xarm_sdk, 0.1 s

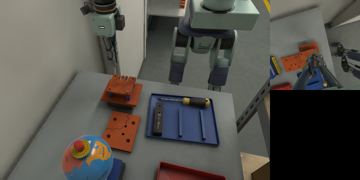R 405 -408 178, 0 -1 -100, -99 10 -1, 7. Base. Camera 902 -241 589, -65 -12 -75, -14 99 -3
arm.set_servo_cartesian([405.4, -408.2, 178.2, -179.7, -0.4, -95.9])
arm.set_gripper_position(46)
base.move(0.0, 0.0, 0.0)

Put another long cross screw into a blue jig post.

arm.set_servo_cartesian([405.7, -408.0, 177.9, -179.3, -0.3, -95.9])
arm.set_gripper_position(0)
base.move(-0.1, 0.0, 0.0)
